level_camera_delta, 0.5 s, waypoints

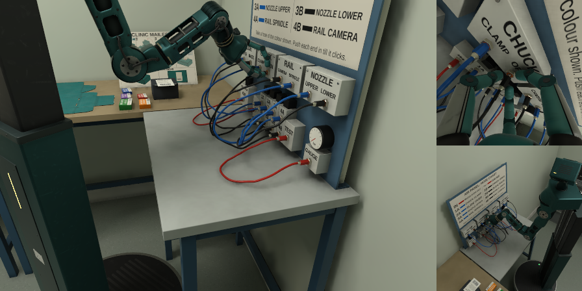R 147 210 964, 81 57 14, 42 -41 -81, 27, tips 0 -22 152, 19 11 153, -19 11 152. Base. Camera 444, 1 46 89, 100 -2 0

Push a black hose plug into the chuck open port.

R493512497511487448499t500501500i500500500m501500500 B500500500
